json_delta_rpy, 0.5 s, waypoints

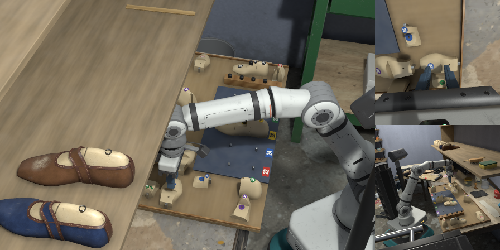R 259 557 75, 0 0 -100, -76 65 0, 28. Base. Camera -676 995 1293, 64 -33 -70, -46 -89 0

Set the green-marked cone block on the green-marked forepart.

{"arm": {"position": {"x": 23.0, "y": 66.9, "z": 2.0}, "rotation": {"roll": -0.3, "pitch": 0.3, "yaw": 0.0}}, "base": {"forward": -0.1, "left": 0.0, "turn_left": 0.0}}
